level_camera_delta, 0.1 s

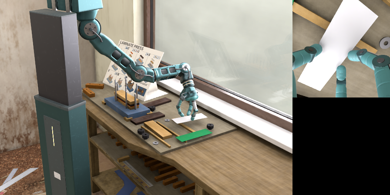R 216 860 1904, -7 100 -3, -53 -1 85, 42, tips 0 -47 153, 20 11 152, -16 9 150. Base. Camera 926, 0 37 93, 100 0 0

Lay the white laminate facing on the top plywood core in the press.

R500480500500500500485t500506499i496498498m502499499 B500500500
